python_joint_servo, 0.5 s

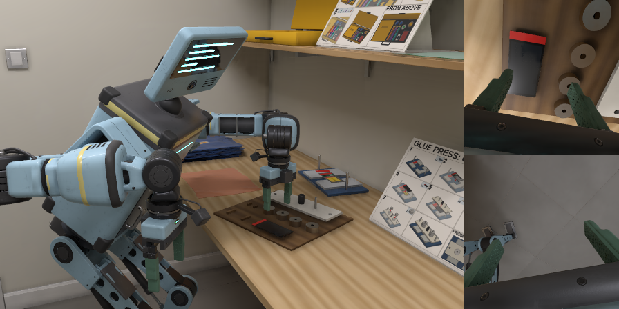R joints 74 105 -32 117 -76 93 -161, 354 -507 143, 0 0 -100, 0 -100 0, 110. L joints 124 17 -84 99 -89 96 48, 478 22 89, 0 0 -100, 57 82 0, 75. Torso joints 305. Base. Camera 698 -1227 613, -27 92 -28, 96 28 0
right.servo_j([1.300, 1.825, -0.566, 2.047, -1.327, 1.626, -2.812])
right.gripper.move(0.110)
left.servo_j([2.164, 0.295, -1.464, 1.730, -1.549, 1.680, 0.832])
left.gripper.move(0.075)
torso.move(0.305)
base.move(0.000, 0.000, 0.000)

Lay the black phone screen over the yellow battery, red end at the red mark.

right.servo_j([1.301, 1.827, -0.569, 2.046, -1.326, 1.623, -2.814])
left.servo_j([2.127, 0.221, -1.491, 1.702, -1.592, 1.642, 0.899])
